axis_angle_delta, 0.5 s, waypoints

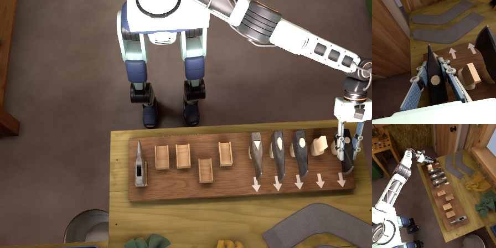R 551 577 113, 74 -1 -68, -1 -100 1, 30. Base. Camera 844 41 1262, -35 2 -94, 6 100 0

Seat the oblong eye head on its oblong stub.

position: -3.9 -0.8 7.2; rotation: -0.73 0.09 -0.67 0.4; gripper: 4.6
base: 0.0 0.0 0.0
